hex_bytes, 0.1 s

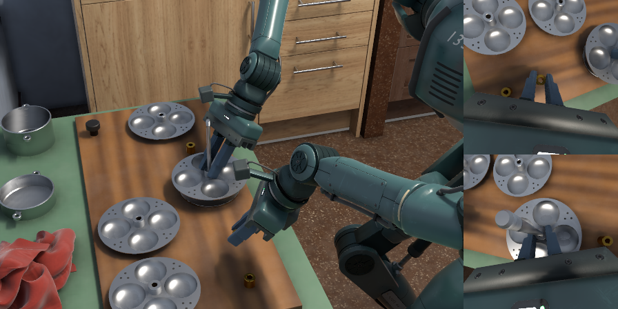R -41 771 973, -46 82 -34, -60 0 80, 19. L 11 768 792, -55 82 15, 26 0 97, 17. Base. Camera 1611, 0 60 80, 100 0 0

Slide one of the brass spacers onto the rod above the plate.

800800800800800800FFB81F81E7EE800800800FFC800800800
